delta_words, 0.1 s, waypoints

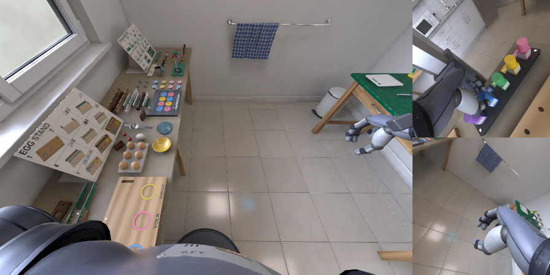R 436 361 251, 0 100 0, 16 0 99, 29, tips 15 25 124, 23 69 125, 6 69 125, -10 40 66, -22 39 59. L -265 653 -252, -1 100 -2, -91 0 42, 18, tips 17 -30 124, 24 -61 125, 7 -64 125, -10 -41 57, -21 -41 52. Base. Head 9 53. Camera 1523, 0 79 61, 100 0 0

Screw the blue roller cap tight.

R down 1 away 1 close 1t500500500i500500500m500499500r500500500l500500500 L right 2 away 1 cw 11 close 14t500473489i498513495m499513494r500500500l500499499 B500500500 E498499
